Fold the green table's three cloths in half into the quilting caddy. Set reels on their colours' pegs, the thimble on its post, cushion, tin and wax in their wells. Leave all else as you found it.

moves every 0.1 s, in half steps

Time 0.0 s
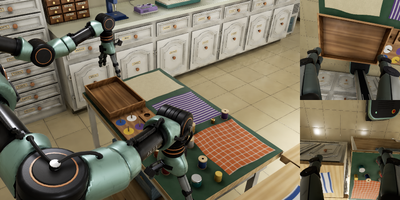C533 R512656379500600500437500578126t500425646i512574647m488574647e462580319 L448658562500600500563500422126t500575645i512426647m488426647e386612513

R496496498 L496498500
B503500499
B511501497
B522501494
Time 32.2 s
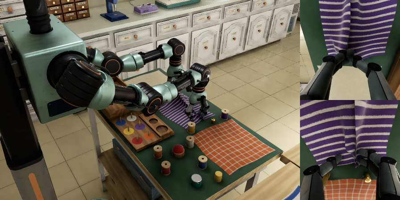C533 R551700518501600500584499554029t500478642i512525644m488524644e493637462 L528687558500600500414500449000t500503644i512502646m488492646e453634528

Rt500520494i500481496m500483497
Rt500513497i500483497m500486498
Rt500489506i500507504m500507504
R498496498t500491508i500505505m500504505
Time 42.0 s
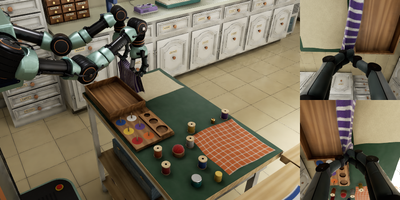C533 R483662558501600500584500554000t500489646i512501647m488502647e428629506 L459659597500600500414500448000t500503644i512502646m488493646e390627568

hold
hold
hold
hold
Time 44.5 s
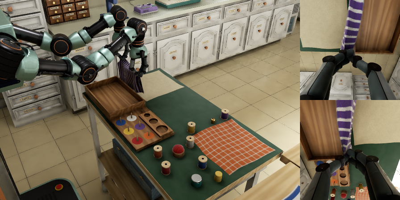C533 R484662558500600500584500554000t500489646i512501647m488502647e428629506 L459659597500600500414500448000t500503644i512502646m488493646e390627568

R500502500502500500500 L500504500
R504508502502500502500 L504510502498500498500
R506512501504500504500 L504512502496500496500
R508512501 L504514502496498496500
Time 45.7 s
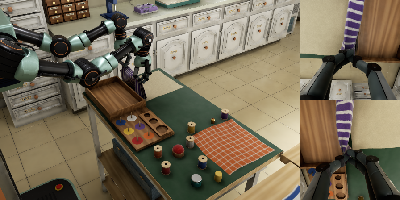C533 R487673558494599509584500554000t500489646i512501647m488502647e431631501 L461670597506599490415500447000t500503644i512502646m488493646e387630571

R498512496504500502500 L491514495496500496500
R496510496504500502500 L494512497
R496506496 L496506498
hold
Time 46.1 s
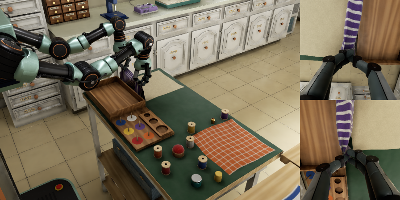C533 R486675558493599512585500553000t500489646i512501647m488502647e431633500 L461673597507599488415500447000t500503644i512502646m488493646e385633571

hold
hold
hold
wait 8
B494499500
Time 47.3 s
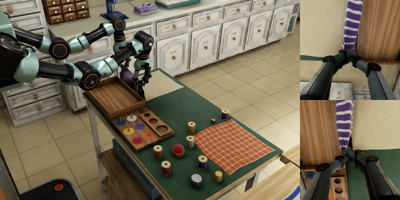C533 R486675558493599512584500553000t500489646i512501647m488502647e431633500 L461673597507599488415500447000t500503644i512502646m488493646e385633571

B481498500
B465497500
B453496500
B448495500
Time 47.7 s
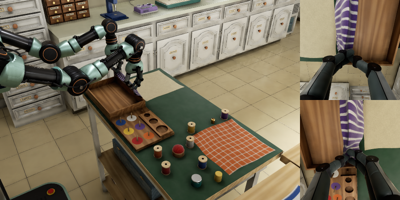C533 R474675548493599512584500553000t500489646i512501647m488502647e420633492 L448673587507599488415500447000t500503644i512502646m488493646e375634563

B451495500
B463497500
B480498500
hold
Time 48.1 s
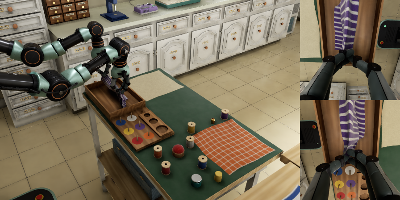C533 R461674539493599512584499554000t500489646i512501647m488502647e408632482 L436672577507599489415500447000t500503644i512502646m488493646e362632553

hold
hold
hold
L489490491500500498500
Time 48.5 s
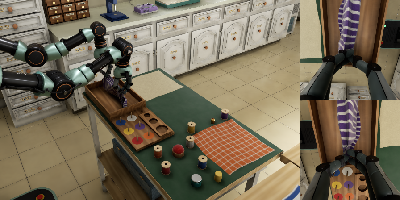C533 R464675540493599512585500553000t500489646i512501647m488502647e408633482 L438673579507599488415500447000t500503644i512502646m488493646e362633553

hold
hold
hold
hold
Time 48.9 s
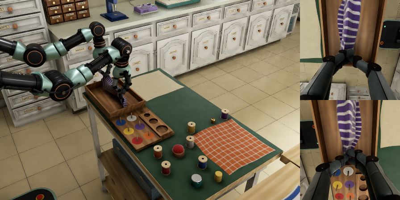C533 R463675540493599512584500554000t500489646i512501647m488502647e408633482 L437673579507599488415500447000t500503644i512502646m488493646e362633553

hold
hold
hold
hold
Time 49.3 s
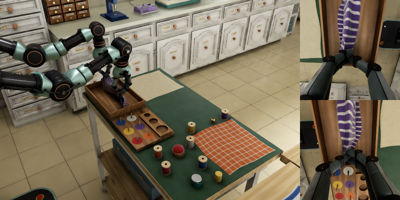C533 R463675540493599512584500553000t500489646i512501647m488502647e408633482 L437673578507599488415500447000t500503644i512502646m488493646e362633553

hold
hold
hold
hold
hold
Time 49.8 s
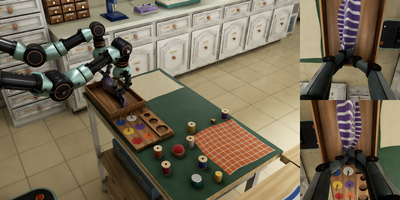C533 R463675540493599512584500554000t500489646i512501647m488502647e408633482 L437673579507599488415500447000t500503644i512502646m488493646e362633553

hold
hold
R502496502 L502496502
R509494505 L504494504
R515492508 L507492505
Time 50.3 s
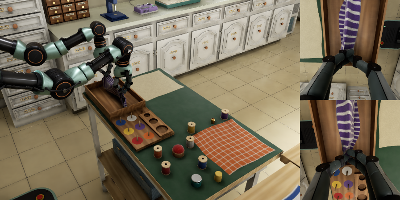C533 R464675541493599512584500554000t500489646i512501647m488502647e409631482 L438673579507599488415500447000t500503644i512502646m488493646e363632553

R517492510 L509494507
R517490510 L511492507
R515490510 L511490507
R513490509 L507492507
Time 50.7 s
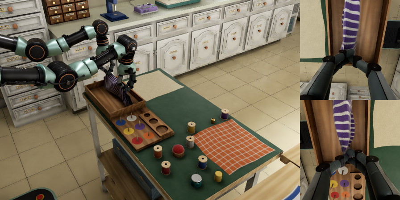C533 R469673544492599511584500554000t500489646i512501647m488502647e413624484 L441672581507599488415500447000t500503644i512502646m488493646e364627555

R511492505 L505494505
R502498500 L500500500
R494506497 L496506496
R491510495 L491510493
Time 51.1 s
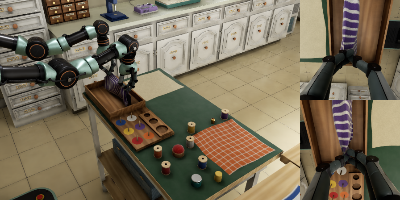C533 R470674544493599512584500553000t500489646i512501647m488502647e414621484 L441673581507599488415500447000t500503644i512502646m488493646e365626556

R489512493 L489510493
R487512491 L489512493
R487512491 L487514493
R487512491 L487512491
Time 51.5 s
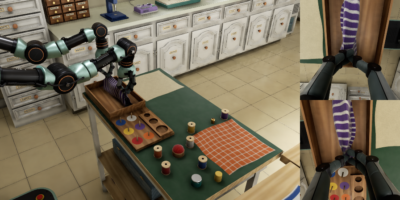C533 R468677543493599512584500553000t500489646i512501647m488502647e412625483 L439676580507599488415500447000t500503644i512502646m488493646e363630555

R485512490 L485514490
R482514488 L485514490
R482514488 L483514490
R482514488 L483514490
